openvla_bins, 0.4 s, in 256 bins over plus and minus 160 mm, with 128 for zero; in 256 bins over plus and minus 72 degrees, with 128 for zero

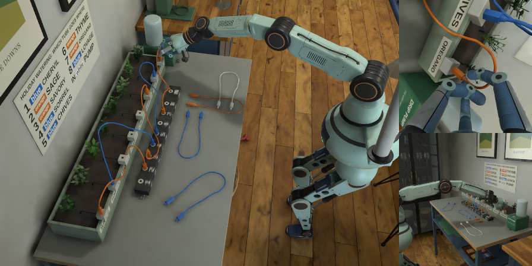R -181 -363 1729, -82 38 42, -57 -59 -58, 19, tips 0 26 105, 11 6 141, -13 7 142. Base. Camera 2072, 1 -64 -77

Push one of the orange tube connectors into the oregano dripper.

128 128 128 128 128 128 80 128 129 130 141 136 132 115 136 132 128 128 128
